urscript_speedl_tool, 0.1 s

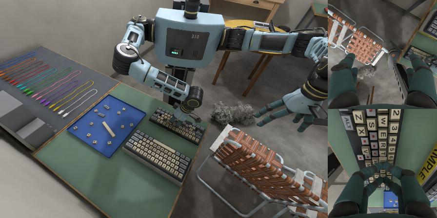R 97 628 442, -22 97 13, -49 0 -87, 0, tips 19 -5 131, 19 8 132, -19 7 131, -19 -4 131. L 416 390 286, 0 100 0, -99 0 13, 112, tips 19 66 131, 19 -66 131, -19 -66 131, -19 66 131. Base. Camera 688, 4 77 64, 100 -6 0

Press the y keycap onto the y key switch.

speedl(in_tool([0.000, 0.000, 0.000, 0.00, 0.00, 0.00]), a=5) # right
rq_move(255) # right
set_thumb([0.000, 0.000, 0.000]) # right
set_index([0.000, 0.000, 0.000]) # right
set_middle([0.000, 0.000, 0.000]) # right
set_ring([0.000, 0.000, 0.000]) # right
speedl(in_tool([0.000, 0.000, 0.000, 0.00, 0.00, 0.00]), a=5) # left
rq_move(0) # left
set_thumb([0.000, 0.000, 0.000]) # left
set_index([0.000, 0.000, 0.000]) # left
set_middle([0.000, 0.000, 0.000]) # left
set_ring([0.000, 0.000, 0.000]) # left
set_base([0.000, 0.000, 0.00])
